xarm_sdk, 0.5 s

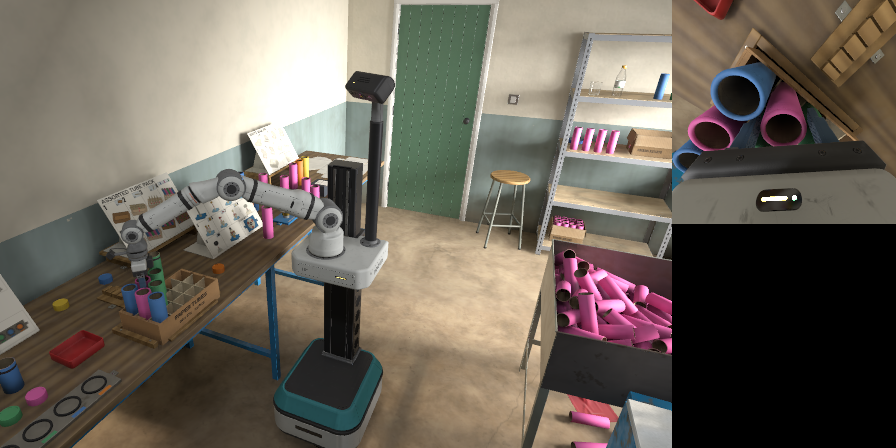R 535 -527 151, 0 0 -100, -72 -69 0, 65. Base. Camera 1498 637 1057, -83 -34 -43, -39 92 1
arm.set_servo_cartesian([535.3, -527.2, 150.9, 180.0, 0.2, -46.1])
arm.set_gripper_position(505)
base.move(0.0, 0.0, 0.0)

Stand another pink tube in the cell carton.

arm.set_servo_cartesian([535.0, -527.5, 169.1, 180.0, 0.1, -46.1])
arm.set_gripper_position(511)
base.move(-0.1, 0.1, 0.0)
